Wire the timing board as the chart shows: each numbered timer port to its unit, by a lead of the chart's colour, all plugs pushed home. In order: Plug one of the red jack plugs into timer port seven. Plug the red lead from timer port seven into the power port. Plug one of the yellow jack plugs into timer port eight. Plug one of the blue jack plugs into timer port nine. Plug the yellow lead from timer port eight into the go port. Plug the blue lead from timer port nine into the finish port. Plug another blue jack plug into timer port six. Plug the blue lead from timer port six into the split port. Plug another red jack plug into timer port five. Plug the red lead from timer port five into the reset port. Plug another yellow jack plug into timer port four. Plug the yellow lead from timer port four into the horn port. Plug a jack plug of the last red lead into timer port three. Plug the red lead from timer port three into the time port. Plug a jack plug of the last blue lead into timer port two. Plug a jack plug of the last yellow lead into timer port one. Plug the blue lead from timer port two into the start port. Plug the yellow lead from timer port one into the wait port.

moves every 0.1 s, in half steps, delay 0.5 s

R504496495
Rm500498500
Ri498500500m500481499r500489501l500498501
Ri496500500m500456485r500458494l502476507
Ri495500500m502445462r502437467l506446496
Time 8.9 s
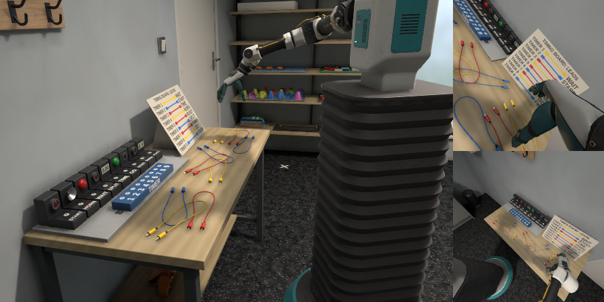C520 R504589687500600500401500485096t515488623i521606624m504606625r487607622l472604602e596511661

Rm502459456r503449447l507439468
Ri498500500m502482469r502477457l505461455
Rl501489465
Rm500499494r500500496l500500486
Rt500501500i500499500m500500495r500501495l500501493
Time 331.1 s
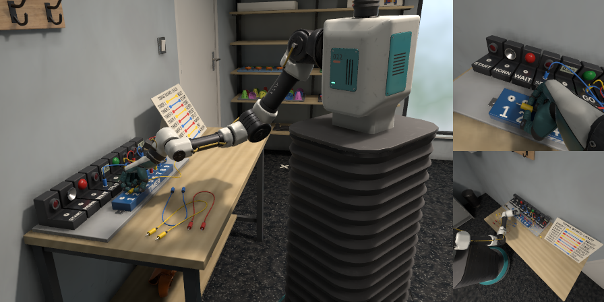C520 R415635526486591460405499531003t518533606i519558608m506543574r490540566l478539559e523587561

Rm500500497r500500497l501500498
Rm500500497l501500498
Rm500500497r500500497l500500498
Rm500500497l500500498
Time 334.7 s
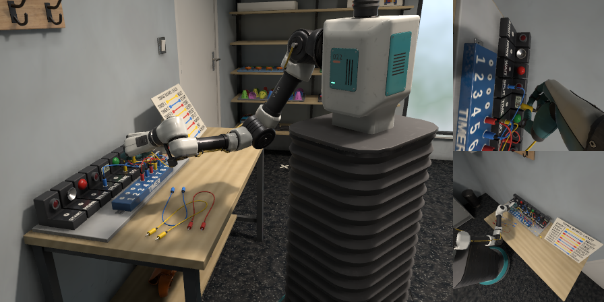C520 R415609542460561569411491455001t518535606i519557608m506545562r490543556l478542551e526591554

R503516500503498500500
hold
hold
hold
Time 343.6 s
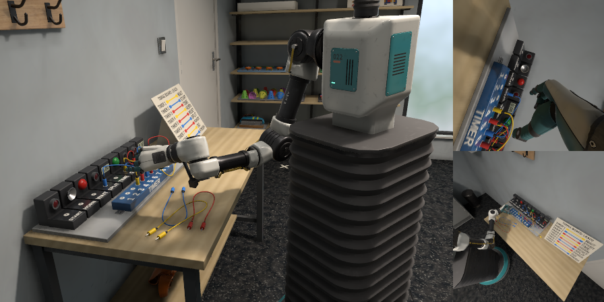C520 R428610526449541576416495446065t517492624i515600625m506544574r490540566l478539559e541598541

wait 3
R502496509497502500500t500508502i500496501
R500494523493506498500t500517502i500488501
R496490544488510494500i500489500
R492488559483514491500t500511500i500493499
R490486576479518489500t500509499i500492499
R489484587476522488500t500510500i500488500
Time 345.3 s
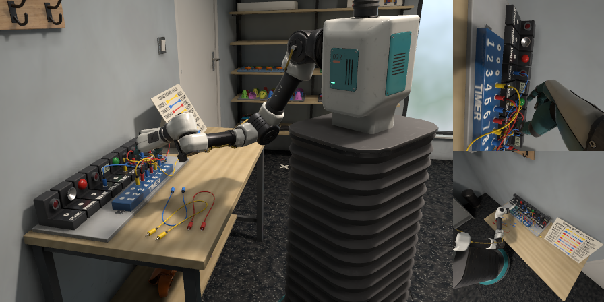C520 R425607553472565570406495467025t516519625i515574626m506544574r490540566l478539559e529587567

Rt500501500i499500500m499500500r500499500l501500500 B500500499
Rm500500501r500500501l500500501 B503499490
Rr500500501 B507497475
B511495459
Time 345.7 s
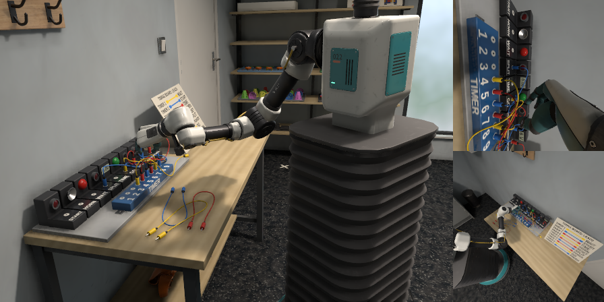C520 R425607555475568569405495469016t515524625i516568626m506544574r490540566l478539559e528586569

Ri500501500 B515494446
B518493437
B518493435
B517493436
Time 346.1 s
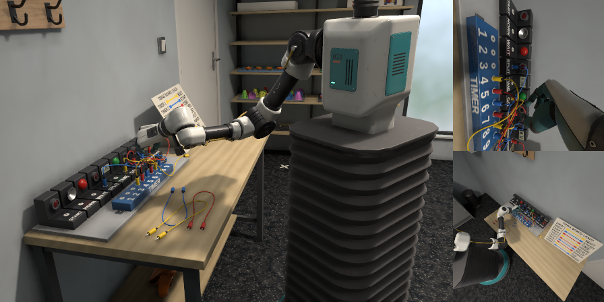C520 R426606559476568569404495471012t515527624i515566625m506544574r490540566l479539559e529586571

B515493445
B512495457
B507497474
hold
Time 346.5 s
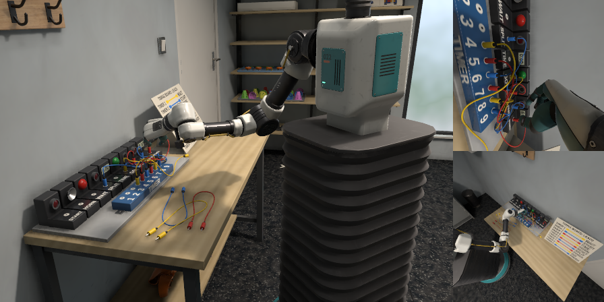C520 R429607581486568572401495485014t515526625i515567625m506544575r490540566l478539560e533586577

hold
hold
hold
hold
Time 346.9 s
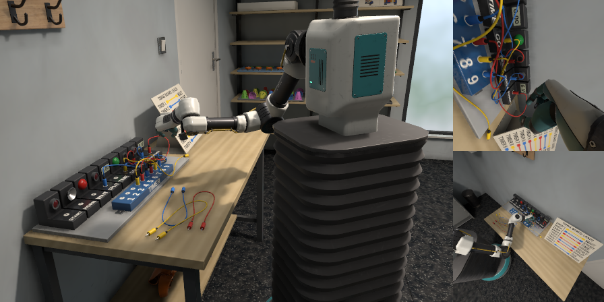C520 R437607605498568573400496502014t515526625i515567625m506544575r490540566l478539560e540586585

R503502508497504500500
R507508520496508501500
R514518537491514502500
R519526551486518501500
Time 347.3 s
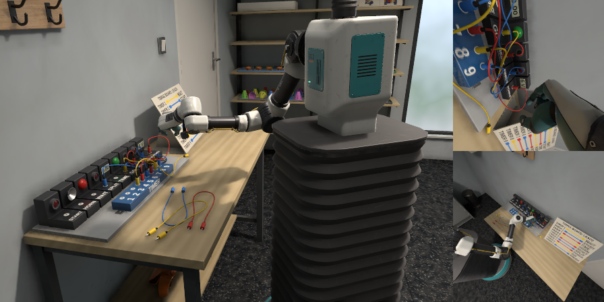C520 R439607608499568574400495503014t515526625i515567625m506544575r490540566l478539560e540586585

R523534566483524501500
R526540573480528500500
R526544573478528501500
R524544567481526502500
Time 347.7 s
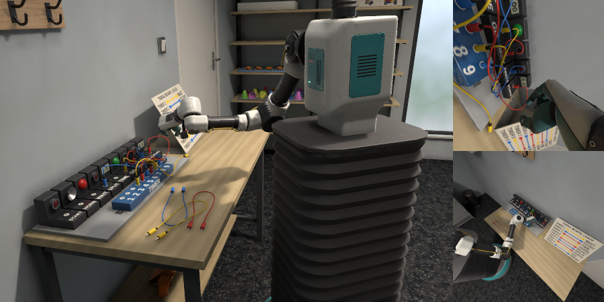C520 R440609611502570572400495508014t515526625i515567625m506544575r490540566l478539560e541584588

R519540551486520501500
R515536536490514500500
R509526518496508501500
R505518506
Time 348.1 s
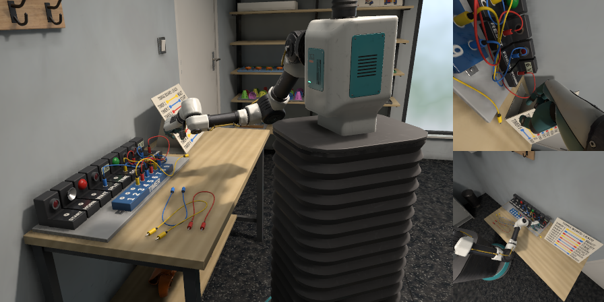C520 R444616623513578562403497524014t515526625i515567625m506544575r490540566l478539560e542579595

R502508499500500500500
hold
hold
hold
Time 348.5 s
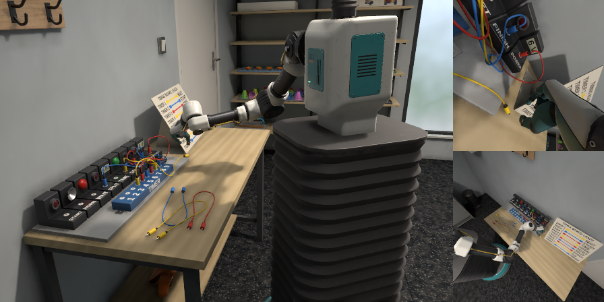C520 R449627635521585549408500540014t515526625i515567625m506544575r490540566l478539560e541576598

R501506502506502498500
R501518502512502496500
R500532497515502493500
R500538497517502492500
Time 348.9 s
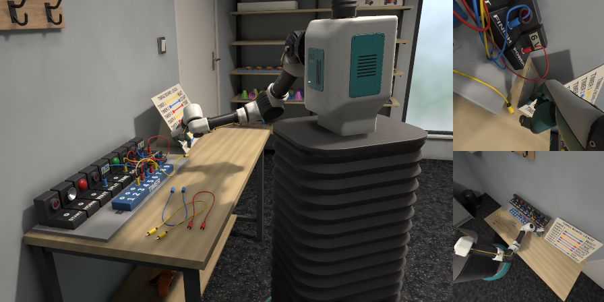C520 R449629636521585549408500540014t515526625i515567625m506544575r490540566l478539560e541577598

R500536497512500496500
R500528497506500498500
R502520499
R502512499
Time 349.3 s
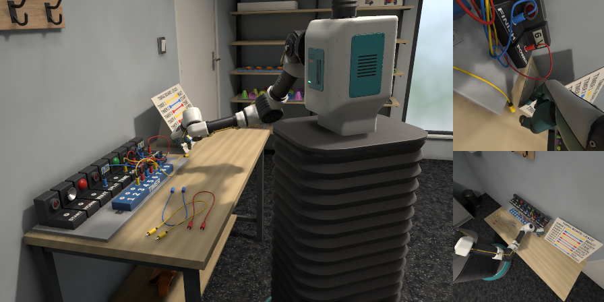C520 R449633636524581554409500541014t515526625i515567625m506544575r490540566l478539560e539581592

hold
hold
hold
Rt500506500i500495500
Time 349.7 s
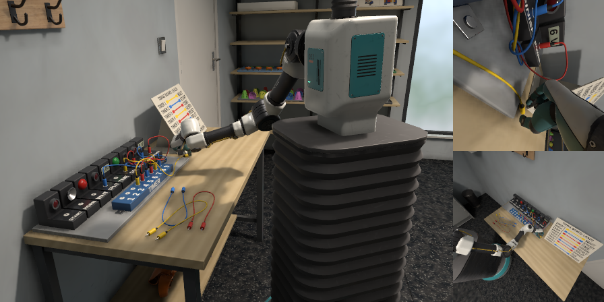C520 R449640636527577558409500542014t515526625i515567625m506544575r490540566l478539560e535584585

hold
Ri500495500
Rt500505500i501495500
Rt500505500i501495500
Rt500505500i501495500
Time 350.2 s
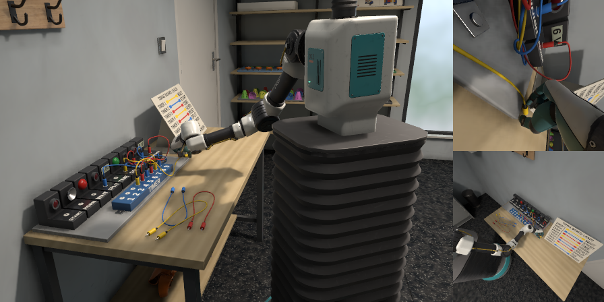C520 R449641636527577558409500542013t515527625i515566625m506544575r490540566l478539560e535585585

R502498499t500501500i500499500
Rt500505498i500494498m500500499r500500499l501500499
Rt501509497i501491497m500500497r500500497l501500497
hold
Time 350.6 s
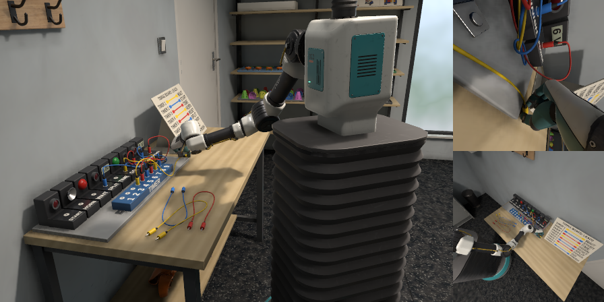C520 R449641636527577558409500542003t515534625i516560626m506544575r490540566l478539560e535585585

Rt501509497i502491497m500500497r500500497l501500497
Rm500500497r500500497l501500497
Rm500500497
Rm500500497r500500497l500500498
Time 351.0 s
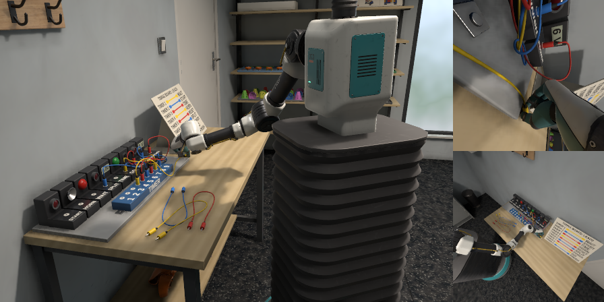C520 R449641636527577558409500542001t515535624i516559626m507544574r490540565l479539559e535585585

Rm500500497r500501497l500500498
R505494496
R508488491m500500497r500501498l500501498
R515480486500502500500t501507498i501492497m500500497r500501498
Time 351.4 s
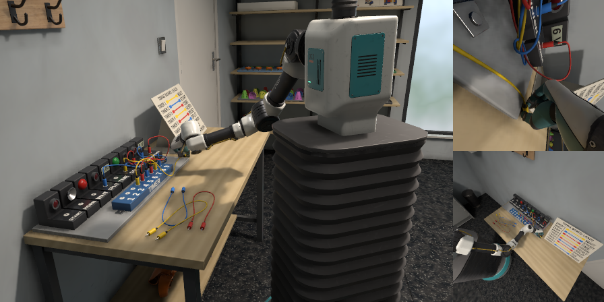C520 R449641636527577558409500542001t515536624i516559626m507544569r490540561l479539555e535585585

R518474481500508500500t501504499i500495498m500501498r500501499
R523478480500516500500i500495499m500500501r500501501l500501501
R518486481500528500500l500500502
R517492482500536500500m500499502r500500502
R515494481500538500500
